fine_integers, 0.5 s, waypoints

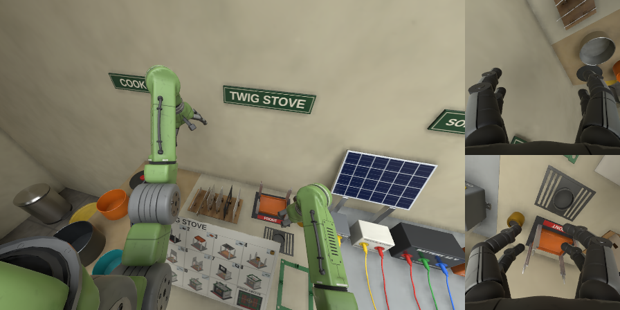R 494 -170 142, 24 -1 -97, -32 94 -9, 65, tips 18 -41 146, 18 40 146, -18 41 146, -18 -40 146. L 640 296 429, 45 8 -89, -71 64 -30, 126, tips 18 74 147, 18 -74 147, -18 -74 147, -18 74 147. Base. Camera 116 16 811, 73 13 -67, 18 -98 0
49447,-17031,14189,-4894,28608,-749,6542,1843,-4105,14618,1842,4036,14649,-1842,4079,14648,-1842,-4042,14621,64014,29556,42946,-11643,24160,-1799,12610,1842,7400,14657,1842,-7407,14654,-1842,-7407,14654,-1842,7408,14654,0,0,0

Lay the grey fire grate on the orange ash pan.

45441,-13678,7101,1612,31385,-42,6525,1843,-4069,14592,1842,4075,14651,-1842,4118,14650,-1842,-4081,14623,63996,29563,42953,-11646,24164,-1802,12610,1842,7401,14657,1842,-7409,14653,-1842,-7409,14653,-1842,7409,14653,4,6,0
